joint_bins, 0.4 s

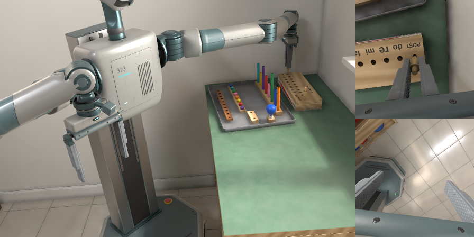R joints 101 69 -77 132 -71 105 -114, 413 -343 288, 0 0 -100, 0 -100 0, 128. L joints 87 57 96 51 89 86 118, 205 946 108, 0 0 -100, -72 70 0, 17. Torso joints 672. Base. Camera 1170 -686 833, -68 56 -48, 68 72 -12

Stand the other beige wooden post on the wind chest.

128 128 128 128 128 128 128 255 120 128 139 126 129 122 129 0 128 128 128 128
